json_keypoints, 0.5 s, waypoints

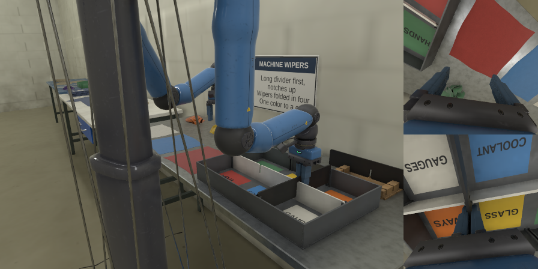R 363 -292 67, 1 -1 -100, 38 92 0, 9. L 561 159 186, 0 0 -100, 0 100 0, 94. Base. Camera -548 -556 512, 77 57 -29, 58 -81 -5
{"right": {"points": [362.3, -291.1, 187.0, 357.5, -305.1, 67.1, 368.5, -278.4, 67.0]}, "left": {"points": [560.8, 159.1, 306.4, 560.7, 216.2, 186.4, 560.7, 102.2, 186.3]}, "base": [0.0, 0.0, 0.000]}

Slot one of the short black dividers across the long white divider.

{"right": {"points": [362.0, -290.5, 174.7, 358.9, -300.3, 54.8, 366.6, -281.8, 54.7]}, "left": {"points": [560.7, 159.2, 306.4, 560.6, 216.2, 186.4, 560.6, 102.2, 186.4]}, "base": [0.0, 0.2, 0.000]}
